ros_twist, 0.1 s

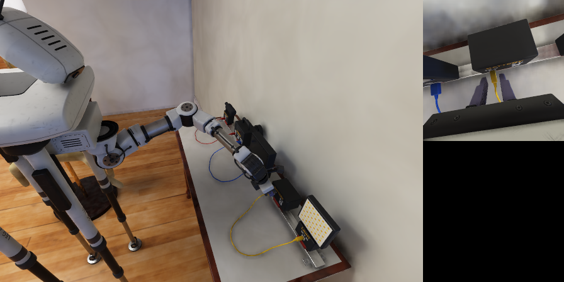R 874 -218 86, 51 1 -86, 0 -100 -1, 27. Base. Camera 459 -693 805, 23 75 -62, 96 -28 2

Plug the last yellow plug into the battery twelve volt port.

twist: {linear: {x: -0.154, y: 0.000, z: 0.155}, angular: {x: 0.00, y: 0.00, z: 0.00}}
gripper: {position: 0.027}
cmd_vel: {linear: {x: 0.000, y: 0.000}, angular: {z: 0.00}}
